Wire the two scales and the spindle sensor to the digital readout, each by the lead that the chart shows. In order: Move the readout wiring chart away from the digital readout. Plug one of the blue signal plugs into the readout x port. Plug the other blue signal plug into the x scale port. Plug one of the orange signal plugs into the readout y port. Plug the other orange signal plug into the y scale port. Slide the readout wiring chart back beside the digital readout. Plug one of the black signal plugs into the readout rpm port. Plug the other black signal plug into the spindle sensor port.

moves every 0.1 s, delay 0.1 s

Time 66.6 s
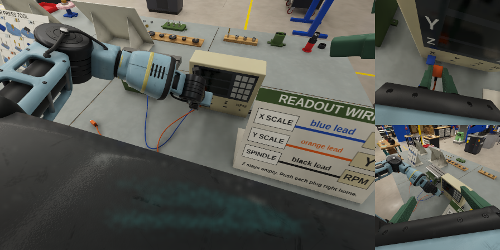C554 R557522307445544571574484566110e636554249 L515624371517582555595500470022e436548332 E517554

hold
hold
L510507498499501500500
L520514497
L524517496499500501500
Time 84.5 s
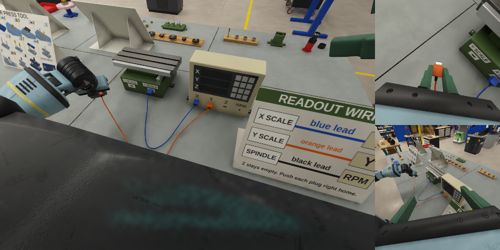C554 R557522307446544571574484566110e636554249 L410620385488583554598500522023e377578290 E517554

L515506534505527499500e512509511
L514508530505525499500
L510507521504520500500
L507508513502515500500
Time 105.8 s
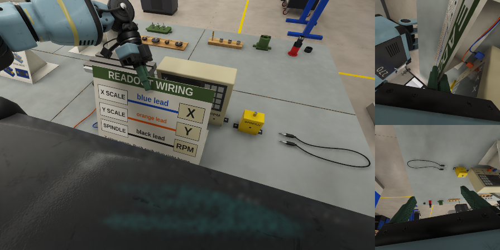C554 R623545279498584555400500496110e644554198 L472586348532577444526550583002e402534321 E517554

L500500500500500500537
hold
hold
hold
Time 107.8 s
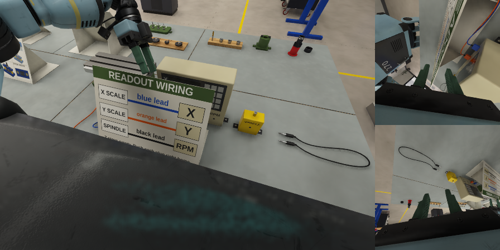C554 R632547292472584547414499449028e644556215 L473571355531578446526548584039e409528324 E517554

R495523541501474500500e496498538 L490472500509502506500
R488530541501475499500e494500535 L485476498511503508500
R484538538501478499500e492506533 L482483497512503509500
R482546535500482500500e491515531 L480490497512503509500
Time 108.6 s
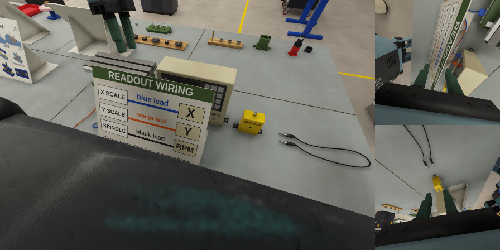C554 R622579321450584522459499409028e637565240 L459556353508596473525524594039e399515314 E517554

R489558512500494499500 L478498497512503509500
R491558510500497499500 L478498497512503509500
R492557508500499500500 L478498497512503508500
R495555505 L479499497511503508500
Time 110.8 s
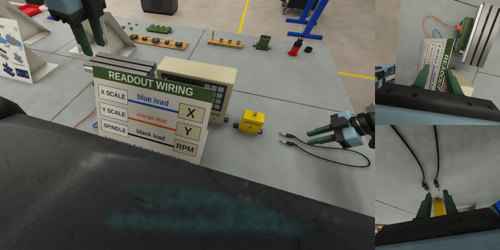C554 R616627328449584518466500406028e629582242 L441554351484599506530499595039e387516305 E517554

R491511503500499500500
R483523506500498500500
R482529507500498500500
R485527506
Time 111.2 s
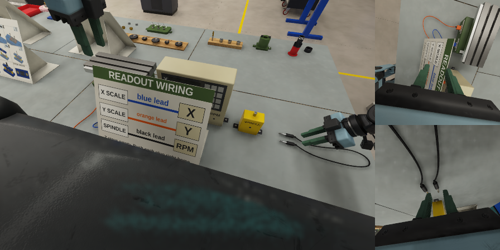C554 R611634330448584517468500405028e626586245 L441554351484599506530499595039e387516305 E517554

R491521503
R496513501
R499505500
R500502500
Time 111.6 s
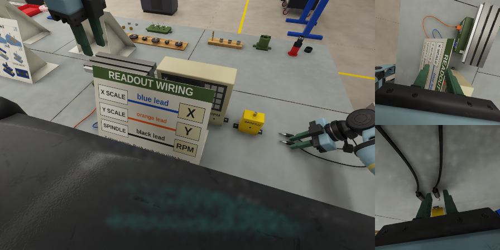C554 R608641331448584517469500405028e623589246 L441554351484599506530499595039e387516305 E517554

hold
R500500500500500499472
hold
R500500500500500500500
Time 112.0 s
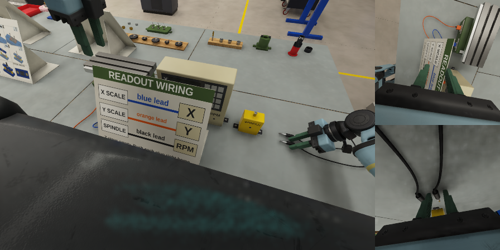C554 R608642331449584517469500405028e623589246 L441554351484599506530499595039e387516305 E517554

hold
hold
hold
hold
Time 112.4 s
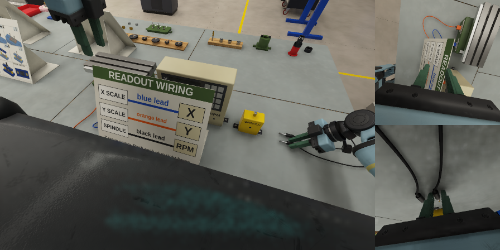C554 R608642331449584517469500405013e623589246 L441554351484599506530499595039e387516305 E517554

hold
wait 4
R496484498497506501500
R491469495493512503500
R481463492490518505500
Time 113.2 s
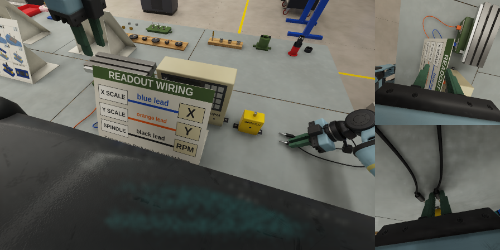C554 R606637330449584518463497407013e625587243 L441554351484599506530499595039e387516305 E517554

R472467489488522507500
R466473488487523509500
R463479489488523511500
R461484491489524511500
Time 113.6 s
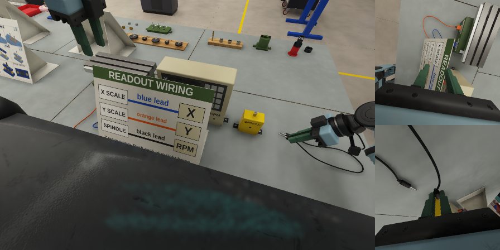C554 R594624326446582520437477426013e628588238 L441554351484599506530499595039e387516305 E517554

R460487494490524512500
R460490496491524513500
R460492498492524513500
R460495501494524514500
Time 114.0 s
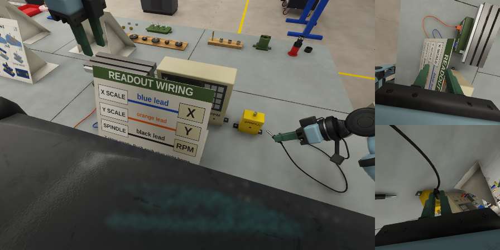C554 R575618323441574531421453462013e626593233 L441554351484599506530499595039e387516305 E517554

R460497503495524515500e490515492
R461500506496524515500
R462502509498524515500
R464506512499524515500
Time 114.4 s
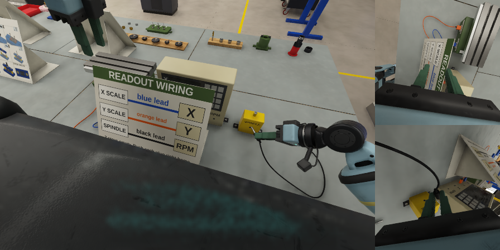C554 R559618326440565546423437490013e620601230 L441554351484599506530499595039e387516305 E517554

R465509515500524515500
R468515517502523514500
R472520518503521513500
R480525514502514508500
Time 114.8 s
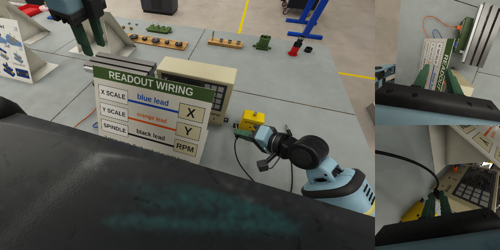C554 R545624332447552567440421512013e603615227 L441554351484599506530499595039e387516305 E517554

R489526509501507503500
R495520505
R499511502
R500504500
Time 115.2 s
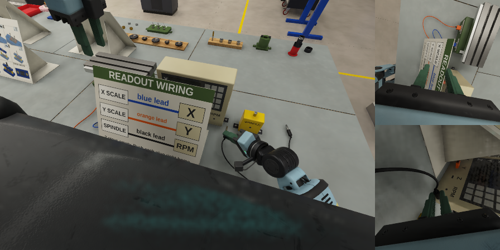C554 R540633336451548573445418517013e596619225 L441554351484599506530499595039e387516305 E517554

hold
hold
hold
hold
R487500507500501500500
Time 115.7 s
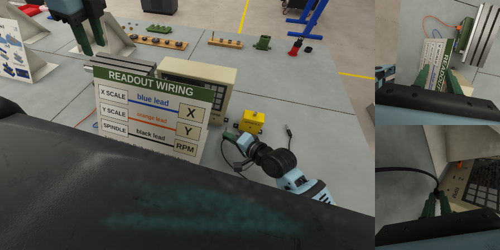C554 R540633336451548573445418517013e596619225 L441554351484599506530499595039e387516305 E517554

R474499513501502500500
R470499515501503499500
R473499514501503499500
R480498511
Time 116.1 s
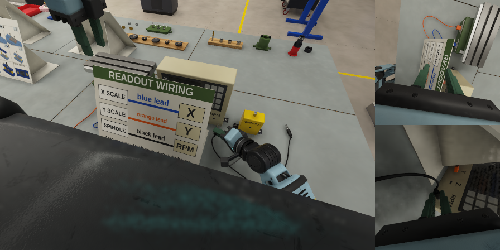C554 R528633341454547575445418518013e584622231 L441554351484599506530499595039e387516305 E518554

R488499508501501500500 L501500500
R495499504
R499500502
hold
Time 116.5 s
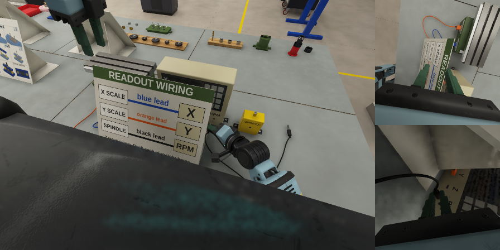C554 R525633344454547576445418517013e580623233 L441554351484599506530499595039e387516305 E517554

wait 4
R501501500
R503502500499499500500
R505502500
R505501501
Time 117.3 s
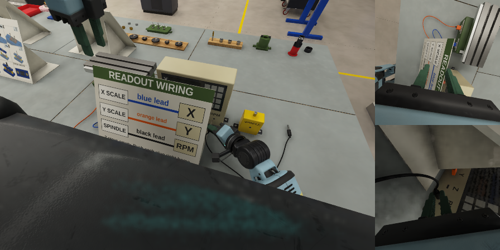C554 R526633344454547575445418518013e581622233 L441554351484599506530499595039e387516305 E517554

R503501504
R502500505
R502500505
R502500505
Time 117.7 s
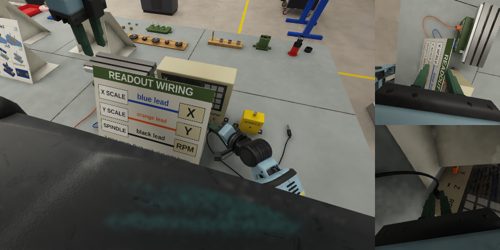C554 R527634345454547575445418518013e582622234 L441554351484599506530499595039e387516305 E517554

R502500506
R501500506
R502501505
R502500505
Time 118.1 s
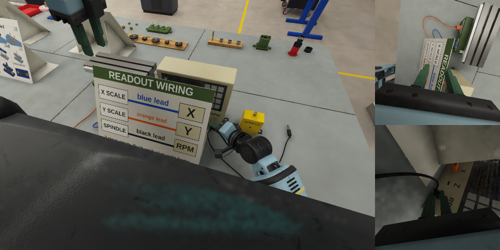C554 R528634348454547575445418517013e582621236 L441554351484599506530499595039e387516305 E517554

R502500506
R502500506
R503500508500500500500
R503500509
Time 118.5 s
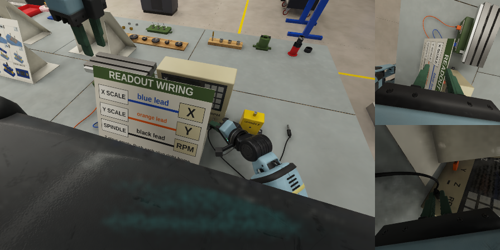C554 R528633349453548574445418518013e583620239 L441554351484599506530499595039e387516306 E517554

R504500510
R503500509
R504500510
R505500512501501499500
